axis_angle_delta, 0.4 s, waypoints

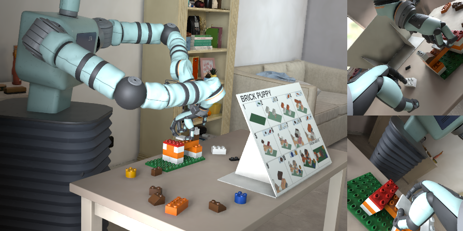R 470 -44 72, 1 0 -100, -85 52 -1, 16, tips 14 20 91, 15 60 91, 6 38 53. L 501 103 103, 0 0 -100, -86 52 0, 28, tips 13 -11 104, 12 -67 105, 5 -36 62. Base. Camera 658 -1454 467, -15 96 -22, 99 17 5

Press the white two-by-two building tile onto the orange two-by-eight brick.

right position: 0.3 -0.1 -0.1; rotation: -0.04 0.92 -0.39 1.3; gripper: 0.1; thumb: 0.1 1.2 -0.5; index: 0.2 -1.2 -0.5; middle: 0.0 0.0 0.0
left position: 0.0 0.0 0.0; rotation: 1.00 -0.06 -0.02 0.1; gripper: 2.8; thumb: 0.0 0.0 0.0; index: 0.0 0.1 0.0; middle: 0.0 0.0 0.0
base: 0.0 0.0 0.0
